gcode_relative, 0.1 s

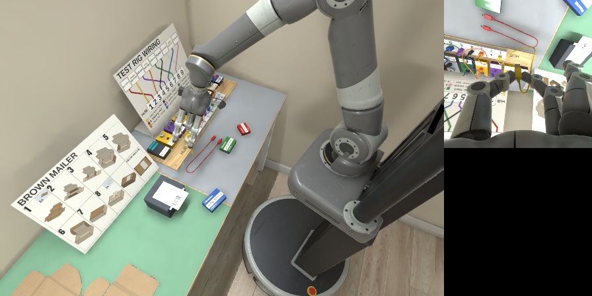R 570 172 1029, 17 12 -98, -41 91 5, 8, tips 0 -16 175, 30 95 176, 0 15 178, -30 96 176. Base. Camera 64 595 1777, 37 -44 -82, -76 -65 0

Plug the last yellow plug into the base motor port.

G91 G1 X16.1 Y7.1 Z-9.8 A1.2 B-1.8 C-1.5 S0.0
